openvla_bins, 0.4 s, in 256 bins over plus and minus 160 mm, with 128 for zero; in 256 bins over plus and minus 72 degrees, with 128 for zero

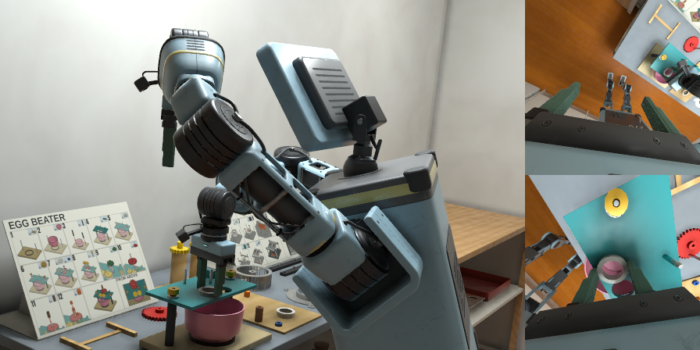R -128 271 1815, -9 98 16, -71 -18 68, 51. L -158 -35 1449, -9 98 16, 26 -13 96, 110. Base. Camera 1544, 9 -98 -16

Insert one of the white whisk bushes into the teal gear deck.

128 130 128 128 128 128 154 128 128 128 128 128 128 255 128 128 128
